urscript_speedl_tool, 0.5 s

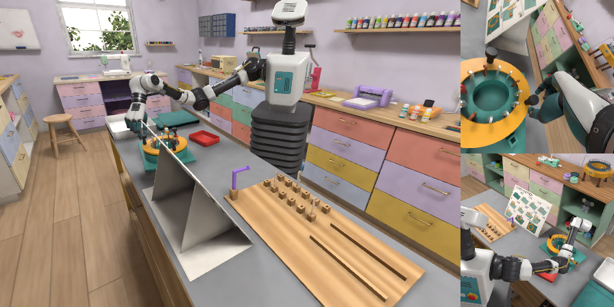R -385 385 914, 0 100 0, -1 0 -100, 21, tips 16 22 124, 15 72 125, 7 44 73, -10 40 64, -21 39 58. Base. Camera 504, 0 46 89, 100 -1 0

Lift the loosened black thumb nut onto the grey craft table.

speedl(in_tool([0.003, 0.000, -0.001, -0.01, 0.00, 1.74]), a=5)
rq_move(199)
set_thumb([-0.003, -0.001, 0.000])
set_index([0.000, 0.000, 0.000])
set_middle([0.000, 0.001, -0.002])
set_ring([0.000, 0.000, 0.000])
set_little([-0.001, 0.002, 0.002])
set_base([0.000, 0.000, 0.000])
